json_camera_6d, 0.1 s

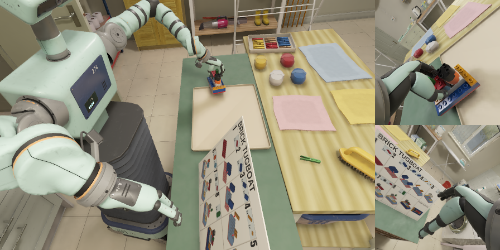R -67 160 402, 11 66 74, 97 9 -22, 81, tips 13 -10 103, 18 89 104, 3 90 105. L 143 -245 1090, 11 67 74, -97 23 -6, 26, tips 13 -19 104, 20 -58 105, 6 -58 105. Base. Camera 748, -11 -67 -74
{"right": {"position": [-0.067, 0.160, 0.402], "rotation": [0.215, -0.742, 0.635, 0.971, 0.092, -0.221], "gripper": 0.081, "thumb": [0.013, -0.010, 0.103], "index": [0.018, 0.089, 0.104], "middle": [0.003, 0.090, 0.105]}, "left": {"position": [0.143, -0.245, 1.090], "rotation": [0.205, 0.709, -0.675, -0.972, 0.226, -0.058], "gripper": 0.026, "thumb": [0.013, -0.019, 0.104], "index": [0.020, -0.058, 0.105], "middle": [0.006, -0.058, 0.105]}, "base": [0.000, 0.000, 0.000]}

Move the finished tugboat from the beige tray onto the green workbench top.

{"right": {"position": [-0.067, 0.160, 0.402], "rotation": [0.215, -0.743, 0.634, 0.971, 0.092, -0.222], "gripper": 0.081, "thumb": [0.013, -0.010, 0.103], "index": [0.018, 0.089, 0.104], "middle": [0.003, 0.090, 0.105]}, "left": {"position": [0.145, -0.279, 1.122], "rotation": [0.210, 0.708, -0.674, -0.972, 0.229, -0.062], "gripper": 0.012, "thumb": [0.014, -0.039, 0.098], "index": [0.019, -0.047, 0.103], "middle": [0.005, -0.049, 0.102]}, "base": [0.000, 0.000, 0.000]}
